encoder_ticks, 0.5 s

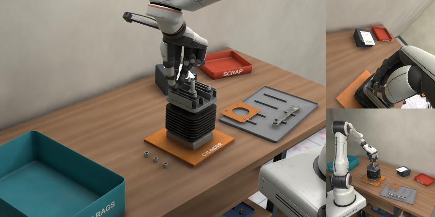R joints -41 12 106 -63 84 89, 529 229 216, 1 2 -100, 56 -83 -1, 11, tips 22 50 177, 34 82 178, 9 83 178, -14 57 93, -31 56 83. Torso joints 508. Base. Camera -661 964 904, 75 -44 -49, -49 -87 2
1586,2182,3255,1333,3001,3060,11,22,50,177,34,82,178,9,83,178,-14,57,93,-31,56,83,508,0,0,2048

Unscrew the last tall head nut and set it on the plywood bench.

1585,2208,3236,1330,3032,3078,0,22,57,175,33,77,177,9,76,177,-14,57,93,-30,56,84,508,0,0,2048
